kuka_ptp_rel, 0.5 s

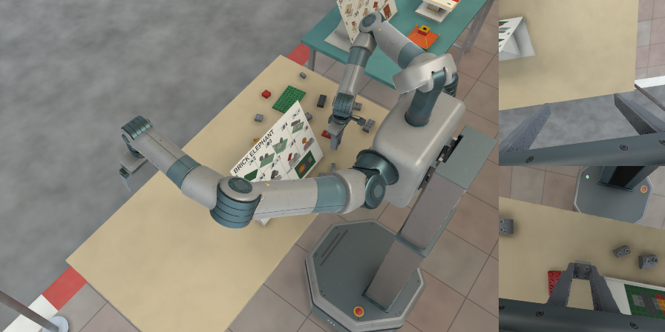R joints 79 36 -119 136 -123 74 -75, 357 -153 54, 0 0 -100, -5 100 0, 31. L joints -35 127 29 77 120 -74 6, 645 567 455, 21 0 -98, 0 100 0, 128. Torso joints 796. Base. Camera -126 924 1658, 37 -40 -84, -78 -63 -4

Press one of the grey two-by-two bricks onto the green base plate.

R: PTP_REL {A1 2.08, A2 9.94, A3 4.93, A4 -14.77, A5 10.51, A6 -4.28, A7 3.23}
R: GRIP(20.9)
L: PTP_REL {A1 -0.11, A2 -0.06, A3 0.01, A4 -0.12, A5 0.02, A6 0.03, A7 -0.14}
